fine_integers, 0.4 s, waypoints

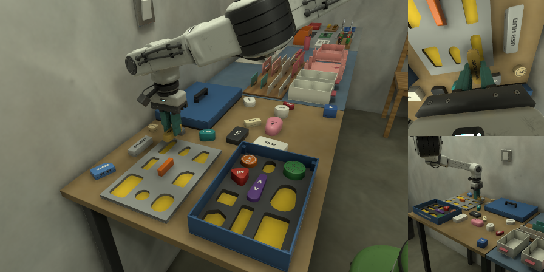R 834 169 64, 0 -1 -100, 100 1 0, 22. Base. Camera 391 769 488, 42 -74 -52, -89 -46 -5
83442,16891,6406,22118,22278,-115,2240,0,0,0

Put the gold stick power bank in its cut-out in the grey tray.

84212,18872,4606,22145,22225,9,1250,30,19,2
